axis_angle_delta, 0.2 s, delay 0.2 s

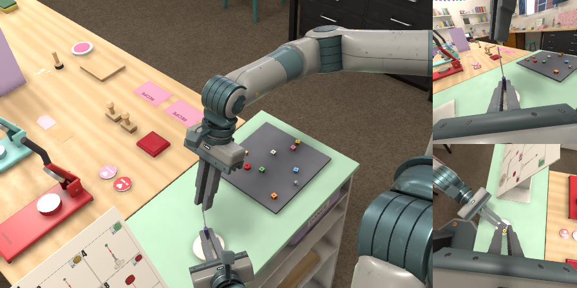R 502 230 990, 0 36 -93, 100 -1 0, 13. L 498 240 867, 81 -48 -34, -51 -86 -1, 9. Base. Camera -4 624 1833, 52 -46 -72, -73 -68 -8

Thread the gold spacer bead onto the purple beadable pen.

right position: 0.1 0.8 0.0; rotation: 0.68 -0.67 -0.30 0.2; gripper: 0.0
left position: 0.0 0.0 -0.1; rotation: 0.75 0.66 0.04 0.3; gripper: 0.0
base: 0.0 0.0 0.0
